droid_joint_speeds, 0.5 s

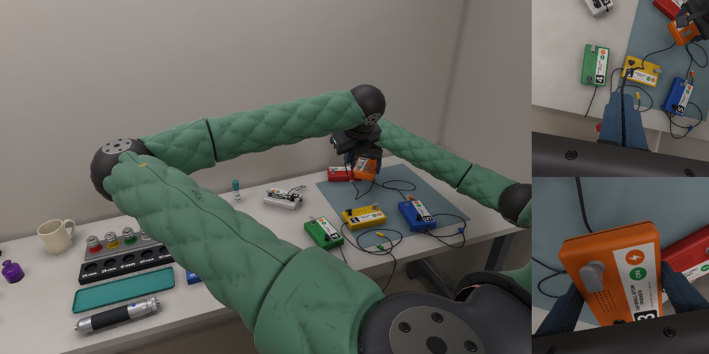R joints 54 21 -44 72 34 -100 70, 983 -205 100, 18 -15 -97, 65 76 0, 80. L joints 95 35 -89 122 68 -84 -88, 704 8 344, 45 -9 -89, 4 -99 12, 1. Torso joints 737. Camera -66 406 845, 82 -18 -54, -26 -96 -8

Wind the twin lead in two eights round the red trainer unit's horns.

[-0.01, -0.28, 0.04, -0.11, -0.24, -0.22, 0.77, 0.38, 0.00, 0.00, 0.00, 0.00, 0.00, 0.00, 0.00, 1.00, -0.001]
